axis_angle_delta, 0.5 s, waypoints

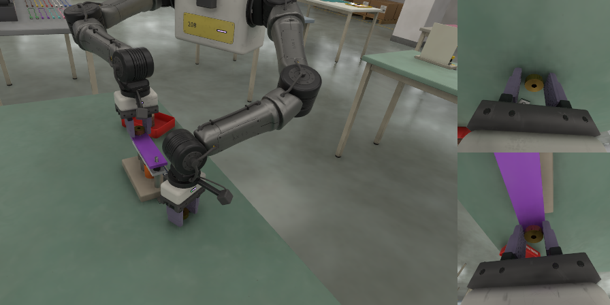R 535 75 119, -1 0 -100, 87 -49 0, 32. L 633 292 13, 0 -1 -100, 100 -9 0, 43. Base. Camera 1062 594 539, -75 -36 -55, -48 87 9

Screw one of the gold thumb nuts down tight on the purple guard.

right position: 0.0 0.0 0.0; rotation: -0.19 -0.05 0.98 0.1
left position: 0.0 0.0 0.0; rotation: -0.02 0.02 1.00 0.4; gripper: 0.4
base: 0.0 0.0 0.0
